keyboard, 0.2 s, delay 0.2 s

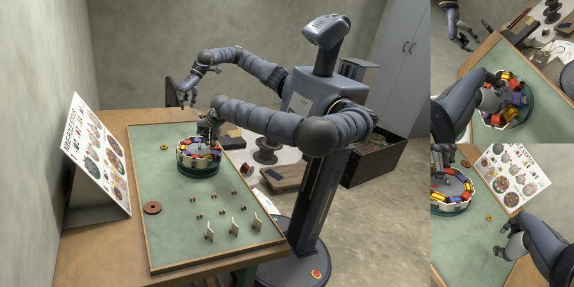R -84 453 1138, 0 100 -1, -73 0 -68, 20, tips 15 22 124, 15 72 126, 6 44 74, -10 40 66, -21 39 59. L 27 499 893, -3 100 2, 26 3 -96, 16, tips 15 -32 124, 24 -62 125, 6 -62 125, -10 -40 63, -21 -39 59. Base. Camera 628, 4 48 87, 100 -9 0

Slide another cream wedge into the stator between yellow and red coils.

R> x1 L> d11 f1 s44 q13 ring 0 0 1
